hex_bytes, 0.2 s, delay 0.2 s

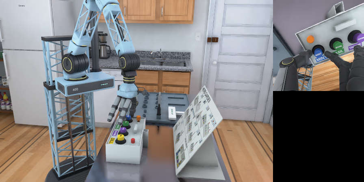R -38 507 1136, -2 100 -5, -53 -5 -85, 38, tips 0 -32 176, 30 114 165, 0 30 178, -30 118 162. Camera 1538, 0 31 95, 100 -1 0

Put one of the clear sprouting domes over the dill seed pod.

76E6FE73C7FF80181DA518007AE800800800800800853800800800800
